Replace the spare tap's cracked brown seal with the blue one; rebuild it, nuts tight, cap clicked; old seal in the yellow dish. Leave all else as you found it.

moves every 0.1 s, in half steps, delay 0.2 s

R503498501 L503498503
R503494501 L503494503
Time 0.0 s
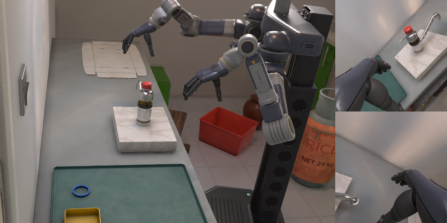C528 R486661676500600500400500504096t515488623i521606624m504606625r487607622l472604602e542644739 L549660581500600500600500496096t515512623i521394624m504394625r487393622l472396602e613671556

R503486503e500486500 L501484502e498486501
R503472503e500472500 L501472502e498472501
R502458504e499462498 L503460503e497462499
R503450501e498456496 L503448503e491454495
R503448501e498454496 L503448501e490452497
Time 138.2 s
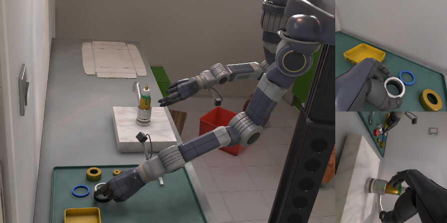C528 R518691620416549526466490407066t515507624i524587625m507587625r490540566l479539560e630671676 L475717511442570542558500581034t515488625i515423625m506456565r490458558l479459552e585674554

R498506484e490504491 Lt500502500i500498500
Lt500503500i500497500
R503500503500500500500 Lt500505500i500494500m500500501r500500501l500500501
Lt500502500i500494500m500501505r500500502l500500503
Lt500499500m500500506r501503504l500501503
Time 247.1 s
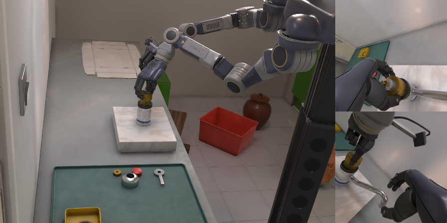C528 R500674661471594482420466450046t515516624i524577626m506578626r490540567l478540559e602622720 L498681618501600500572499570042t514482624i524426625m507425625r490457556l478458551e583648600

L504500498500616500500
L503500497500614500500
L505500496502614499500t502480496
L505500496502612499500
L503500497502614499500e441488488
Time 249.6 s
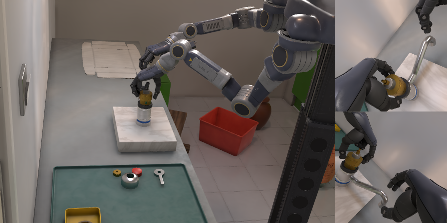C528 R500674661471594482420466450046t515516624i524577626m506578626r490540567l478540559e602622720 L499681617501600500600499491052t515487624i524420625m506419626r490459562l479461558e590663586

L502498499498382501500r500500502
L501496497498390501500t500495500i499505500m500505500r500501502
L500496496498412501500e444424542
L500496496498438501500t500495500i500505500m500505500
L501496497500470500500t500501500i500499500m500505500
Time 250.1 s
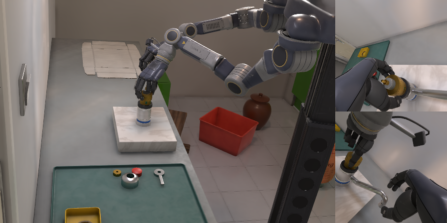C528 R500674661471594482420466450046t515516624i524577626m506578626r490540567l478540559e602622720 L499681618500600500558500581047t515484624i524423625m506422626r490460565l479461559e583649599

L503496497500498500500t501498500i500501500m500502499
L504498498500528500500t501489498i499505499m500504498r500499499l500500499
L504500498502558499500t502481497i499509499m500507498r500500497l501500497
L503500497502588499500t501479496i499510498m500509497
L503500497500608500500i499511498m500510497r500500497l501499497
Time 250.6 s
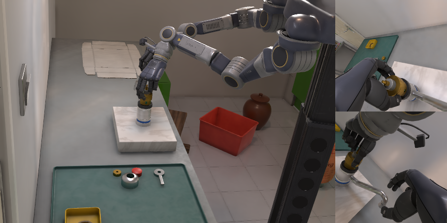C528 R500674661471594482420466450046t515516624i524577626m506578626r490540567l478540559e602622720 L499681618500600500554500584043t515483624i524424625m506425625r490460565l479461559e580643602

L503500497500616500500r500500497
L504500498500616500500t500480496m500510498l500500498
L504500498500614500500r500500497l500500498e502534458
L503500497500614500500
L503500497502612499500r499499497l500499498
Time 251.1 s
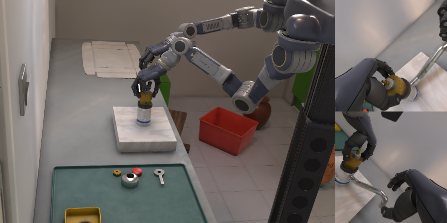C528 R500674660471594482420466450046t515516624i524577626m506578626r490540567l478540559e602622720 L499681618500600500600500500042t516481624i524424625m506425625r491460560l479460555e591660590

L503500497502612499500
L503500497502614499500e430476492
L503500497501618497500t499481496r500499499l500499499
L503500497501618497500
L501498497502614499500
